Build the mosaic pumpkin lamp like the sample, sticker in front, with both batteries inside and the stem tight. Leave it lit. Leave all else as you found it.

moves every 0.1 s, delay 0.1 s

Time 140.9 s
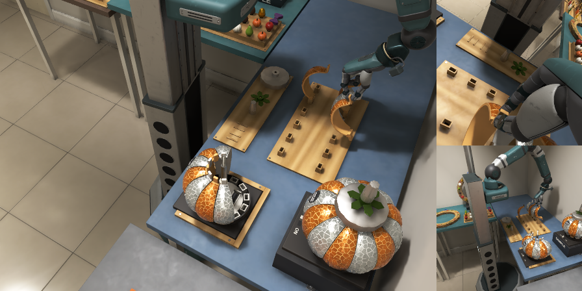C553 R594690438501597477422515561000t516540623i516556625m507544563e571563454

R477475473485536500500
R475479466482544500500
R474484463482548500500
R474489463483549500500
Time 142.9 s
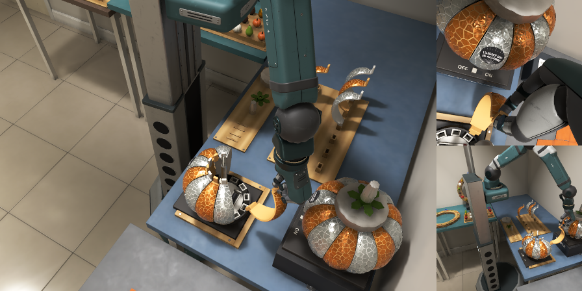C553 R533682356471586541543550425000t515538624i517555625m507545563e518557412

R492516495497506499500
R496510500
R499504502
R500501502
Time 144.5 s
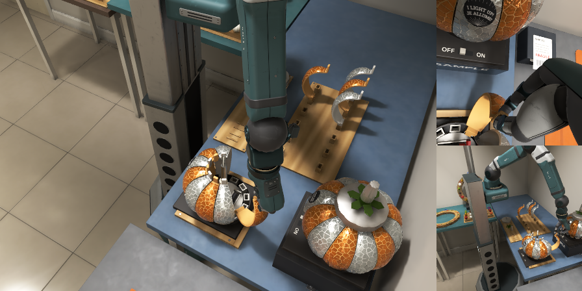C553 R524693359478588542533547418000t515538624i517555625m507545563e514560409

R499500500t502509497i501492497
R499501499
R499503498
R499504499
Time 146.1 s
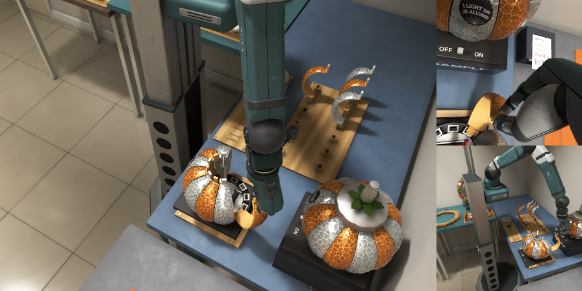C553 R523693359478588542533547418000t516539624i516555625m507545563e513561409

hold
hold
hold
R500503501
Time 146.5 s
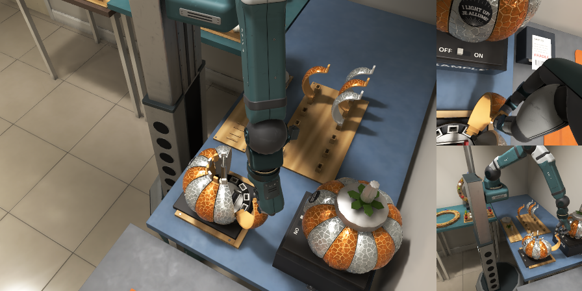C553 R524693358478588542533547418000t516539624i516555625m507545563e513561409

R501506501
R501507501
R501507500
R500504500
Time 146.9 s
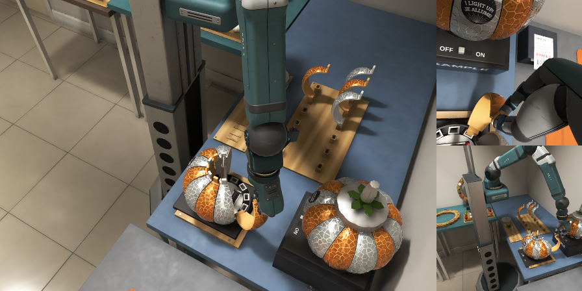C553 R524695359478588542533547418000t516539624i516555625m507545563e514562408

hold
hold
hold
R498501502
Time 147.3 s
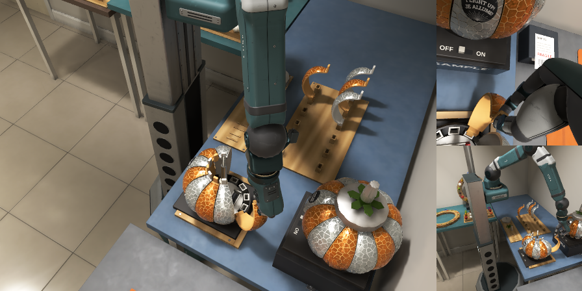C553 R524696359478588542533547418000t516539624i516555625m507545563e514563407

R496501504
R492499509
R489498513
R487498515
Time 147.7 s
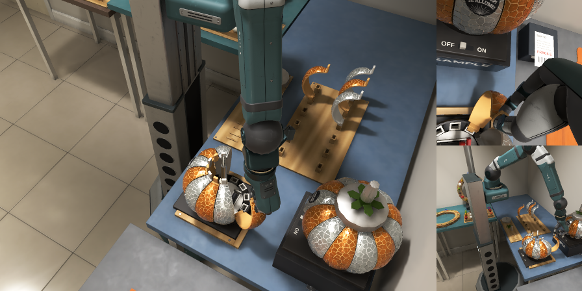C553 R522695361478588542533547418000t516539624i516555625m507545563e513562408

R486498515
R486499515501499501500
R487501515
R488502514
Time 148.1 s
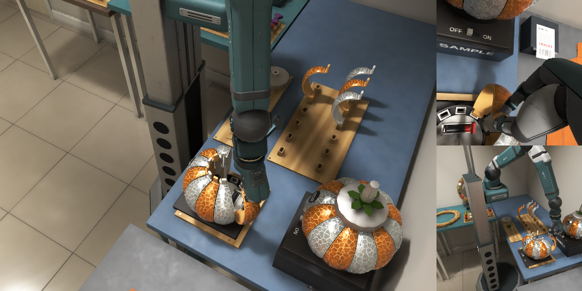C553 R516694367477588542533547418000t515538624i517554624m507545563e510558410

R490502512
R491503509
R492504508500500500500
R493505508
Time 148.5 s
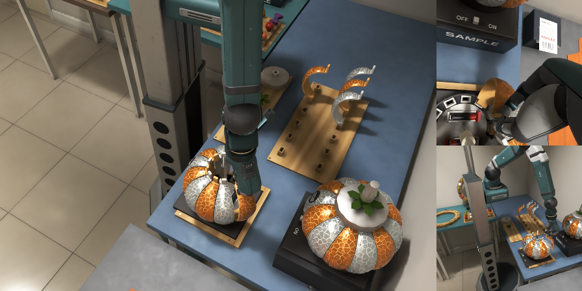C553 R512695371477588542533547418000t515536624i517553624m507545563e508556411

R493507508
R494508506t503512496i501495498
R495508505
R496506503
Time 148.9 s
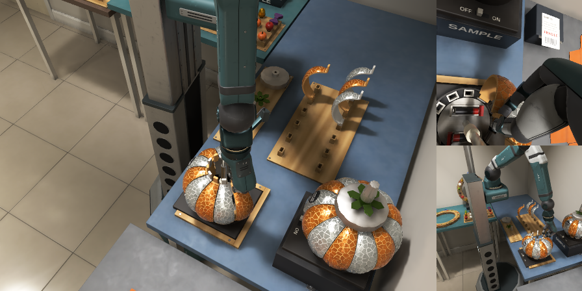C553 R510697374477588541533547418000t516536625i517553624m507545563e506557410

hold
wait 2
R499500501t501506498i500497499
R499499501t500501500i500500501
R499497500t500498500i500502500
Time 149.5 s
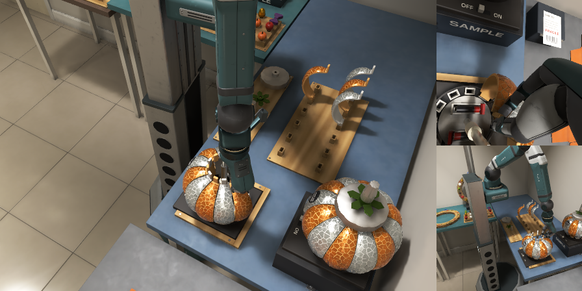C553 R509698375477588541533547418000t516535625i517554624m507545563e506557410

R499495500t500496500i500504500
R500494500
R501492501500499500500
R508489503501493501500i499502501m500499503
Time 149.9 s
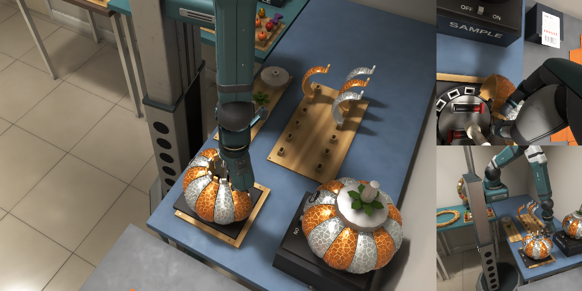C553 R509696375476588542533547418005t515532625i517557624m507545563e506556411

R519486507502485502500m500498503
R535489513504473503500i499503501m500497504
R548495520506463504500m500500506
R553498523506457504500i500502500
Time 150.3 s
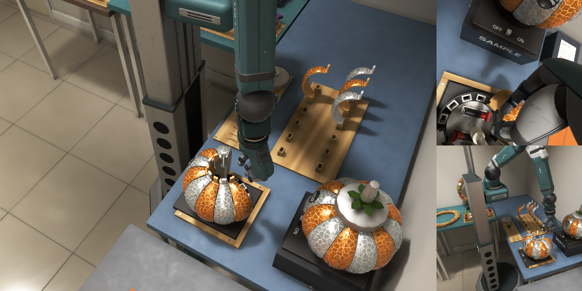C553 R520691379461585536555552435005t515531625i516560625m507542566e512552414

R554499525507454504500m500500504
R552499529507454504500i500501500m500500502
R550500533507453504500i499501500m500500502
R546500537508452504500m500500502
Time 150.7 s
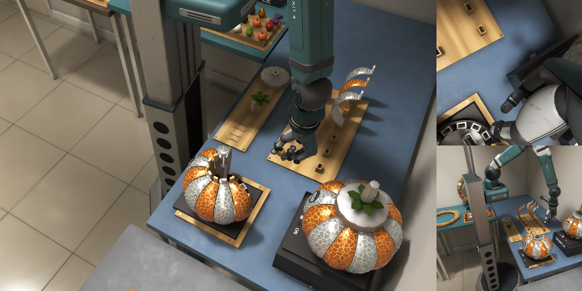C553 R542690389440580508579560489006t515531625i516562625m507543571e530552419

R543500539508451504500
R540501541509452503500m499501502
R537501542509452503500
R536500542510452503500
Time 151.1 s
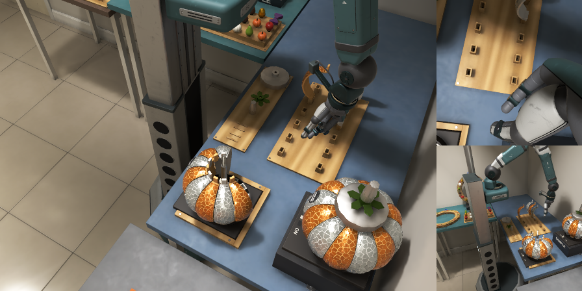C553 R561690406443578473560561551007t516531625i515562625m506543574e546553429

R535500541511452504500
R535500540511453503500
R534500539512454503500
R534500538512455504500
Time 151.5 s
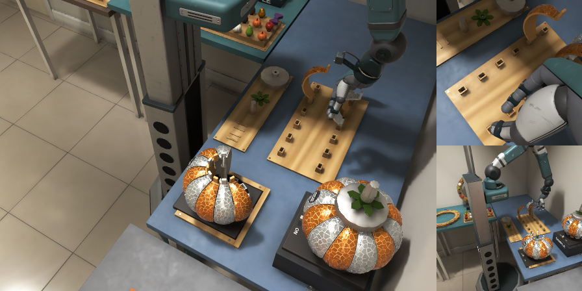C553 R579690424468582453505551586007t516531625i515562625m506544574e560555443

R535500537513457504500
R536500535514458504500
R536499534514460504500
R534496532513465504500
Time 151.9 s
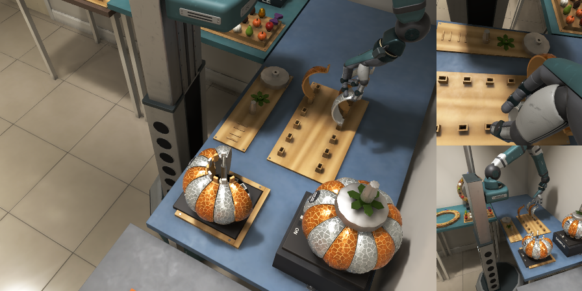C553 R596690441493590458446532577007t516531625i515562625m506544574e570560457

R530494527512471504500
R520501516508481503500
R510510506504491502500
R504509501
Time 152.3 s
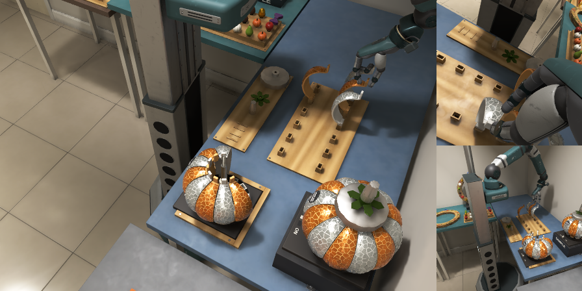C553 R607690452501596471419518556007t516531625i515562625m506544574e576567465

hold
hold
R499500500500500500500
R500501499
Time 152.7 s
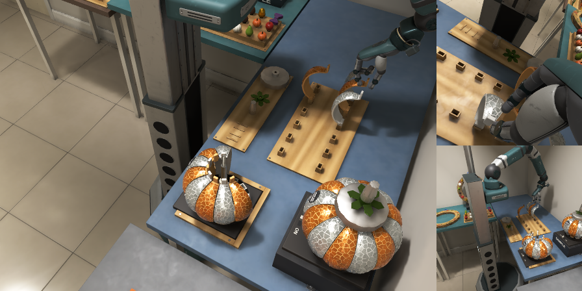C553 R608692452501596471418518555007t516531625i515562625m506544574e578569466

R500507497
R498514496500501500500
R498516496
R498515497500501499500
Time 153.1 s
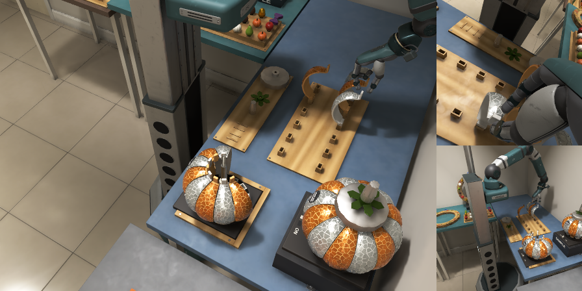C553 R607696451501596471419517556007t516531625i515562625m506544574e578572465

R499509498
hold
hold
Rt500506500i501495500
hold
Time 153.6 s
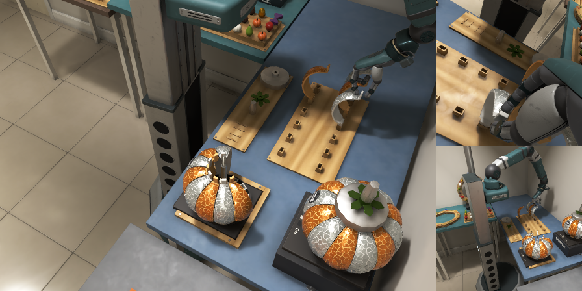C553 R607699450501596471419518556007t516531625i515562625m506544574e579574464

hold
Rt499506500i500495500
Ri500496500
Rt499505500i500495500
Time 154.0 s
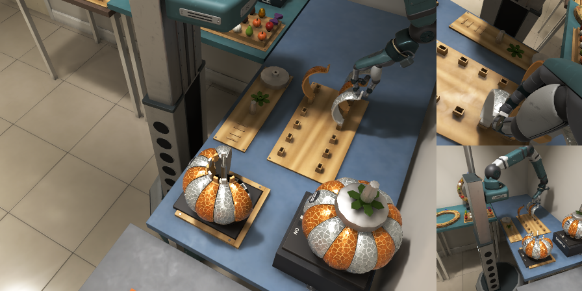C553 R607699450501596471419518556000t515537625i516557626m506544574e579574464

Rt501504498i501497498
Rt501508497i501493497m500500497
Rt502511495i502490495
Rm501500497
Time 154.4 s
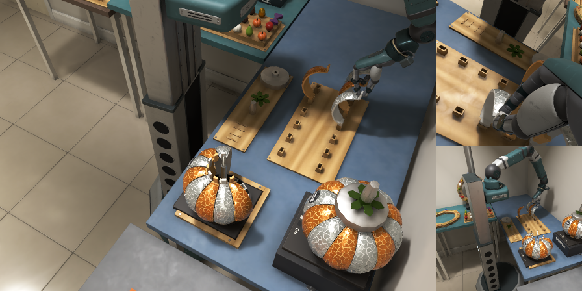C553 R607699450501596471419518556000t515538625i516556625m506544574e579574464

Rm501500497
Ri501490497m500500497
Rm500500497
R500498500
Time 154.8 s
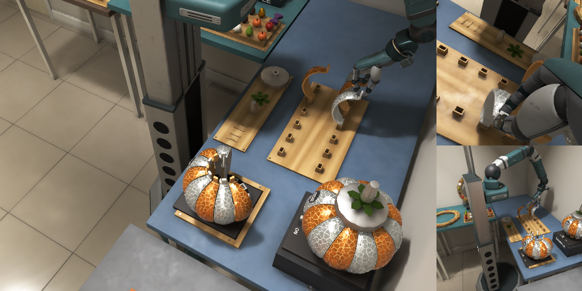C553 R607699450501596471419518556000t515539624i516555625m506544569e579574464

R501493499m500500497
R501488499
R496488502
R490490505t501511497m500500497
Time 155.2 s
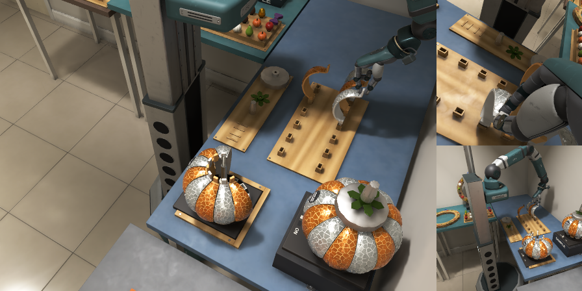C553 R607696450502596471419518556000t515539624i516555625m506544566e579572464

R485491509500499500500
R482490509
R482484502497505499500i502490496m500501498
R483479493493514498500
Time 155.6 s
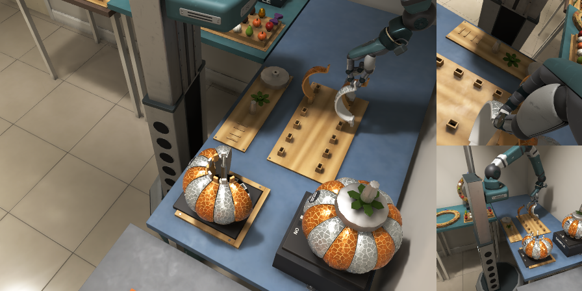C553 R600691453502596470419519556000t515540624i516556626m506544564e576565466

R480477481489526497500
R476477471485537496500
R473481465483545495500
R472485461483550495500
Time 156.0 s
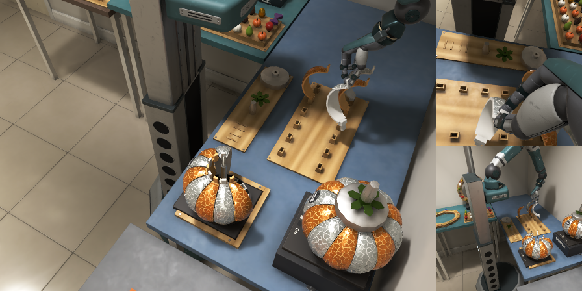C553 R591681443490588454452536580000t515540624i516556625m506545563e567554462

R471490460485550495500
R470494459486550495500
R469499457487550495500
R468503456489550495500
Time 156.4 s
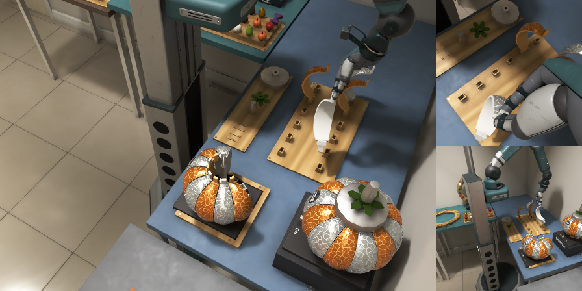C553 R576678424460580455522556580000t515540624i516556625m506545563e556546450

R467505455490550495500
R466505454490551495500
R464505454491551495500
R463504453491551495500
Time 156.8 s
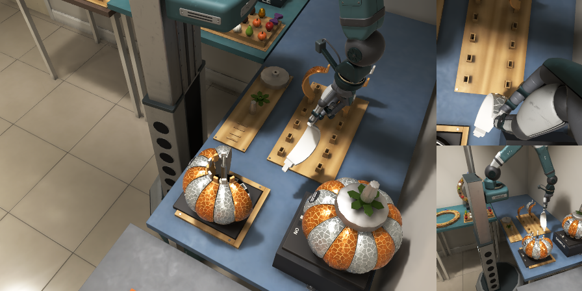C553 R559680405440578483572562531000t515540624i517556625m506545563e543545436

R466506452490549493500
R471508454489544492500
R480512461488534491500
R488517468487524491500
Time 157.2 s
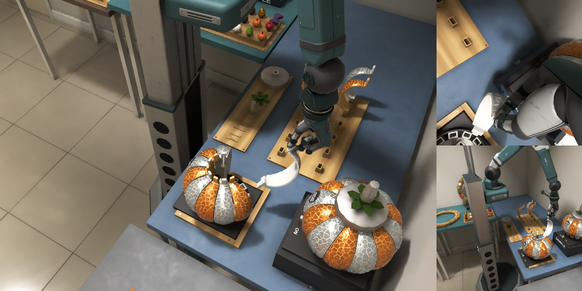C553 R545683386448584513578553467000t515540624i517556625m506545563e531546426

R494518481489514493500
R497516491492506495500
R499511498
R499505501498499500500
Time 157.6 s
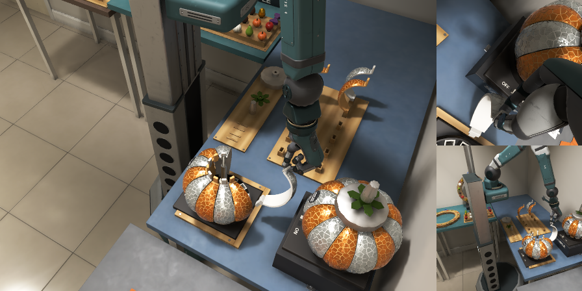C553 R543690378458590510573540445000t515540624i517556625m506545563e527550420

hold
hold
hold
R497500498501501501500
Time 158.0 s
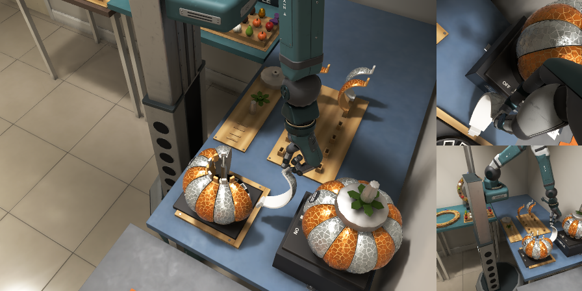C553 R543691379458590509574540446000t515540624i517556625m506545563e527551420

R493501496503502501500
R489503493504503502500t502509497
R487505492505503502500
R489506494504503502500
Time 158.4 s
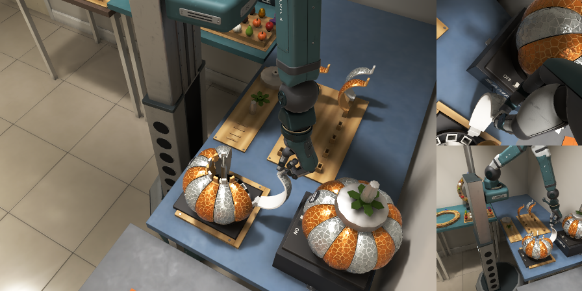C553 R539692377457589515571544445000t515540624i517556625m506545563e526552418

R492505496502502501500
R496502498501501501500
hold
R499500500
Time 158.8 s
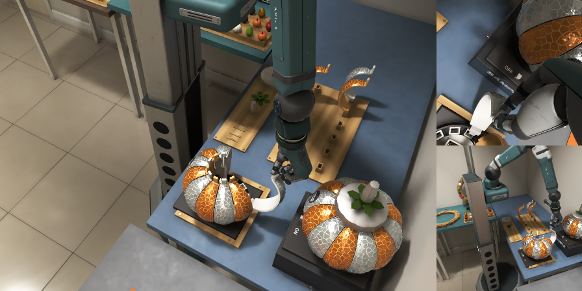C553 R537694376456588519569547445000t515540624i517556625m506545563e524555415

hold
R500500500
hold
hold
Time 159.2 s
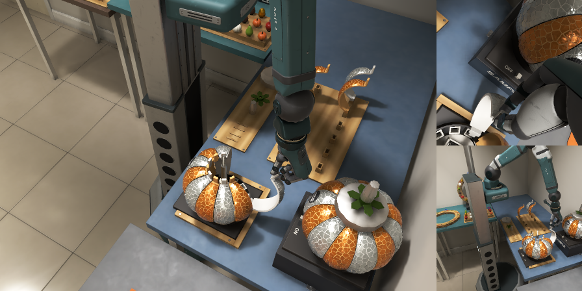C553 R536694376456588519569547445000t515540624i517556625m506545563e524555415

R499500501
R499501501
R499502501
R500504501
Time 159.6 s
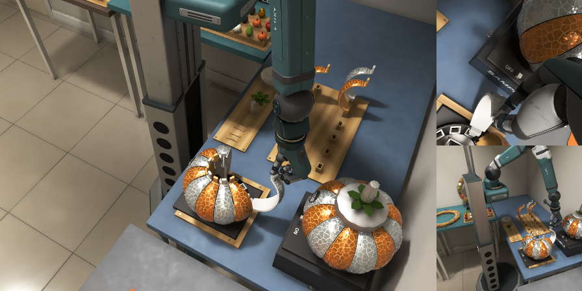C553 R536694376456588519569547445000t515540624i517556625m506545563e524555415

R500507501
R500506500
R500502500
hold
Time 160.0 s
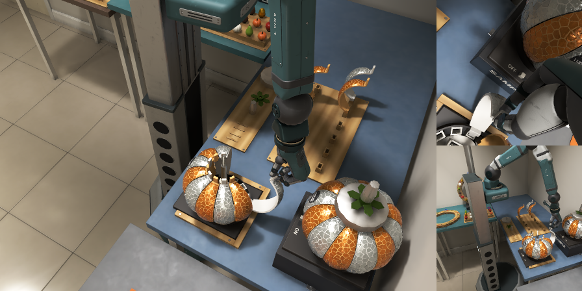C553 R536697376456588519569547445000t515540624i517556625m506545563e525557414

hold
hold
R497500500
R493500500
R487498501
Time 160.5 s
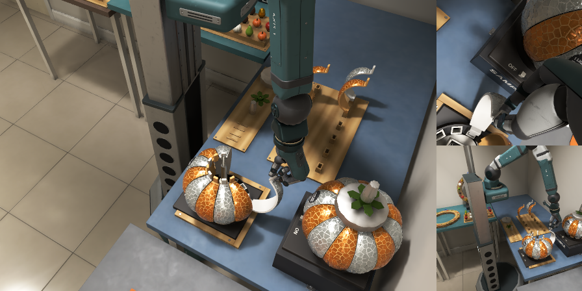C553 R535697376456588519569547445000t515540624i517556625m506545563e524557414

R483496502
R480496502500499501500
R479498503
R480499503500500501500
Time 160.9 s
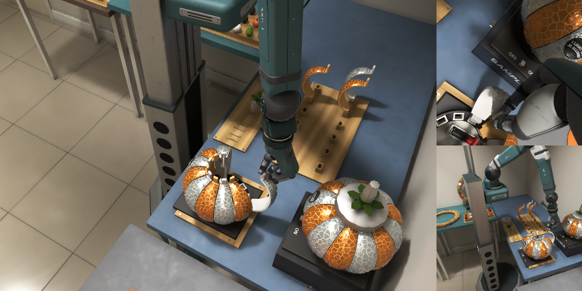C553 R528695377455587518569547445000t515539624i517555625m506545563e521555414

R480499503500500501500
R481501502500499501500
R483502502
R485502502
